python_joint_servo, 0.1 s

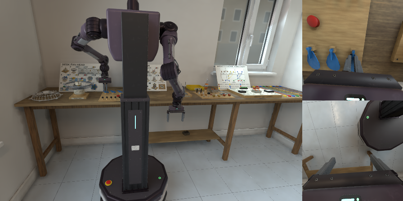R joints -45 -8 28 100 -25 -54 -5, 119 -336 642, 0 0 -100, 0 100 0, 110. L joints 71 37 -100 71 -67 -6 124, 505 244 794, -5 0 -100, 0 100 0, 8. Torso joints 788. Base. Camera -987 46 1184, 94 -15 -31, -15 -99 3
right.servo_j([-0.782, -0.136, 0.494, 1.742, -0.436, -0.937, -0.090])
right.gripper.move(0.110)
left.servo_j([1.237, 0.645, -1.753, 1.243, -1.167, -0.105, 2.165])
left.gripper.move(0.008)
torso.move(0.788)
base.move(0.000, 0.000, 0.000)

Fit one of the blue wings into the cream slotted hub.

left.servo_j([1.235, 0.643, -1.753, 1.239, -1.165, -0.105, 2.164])
left.gripper.move(0.000)
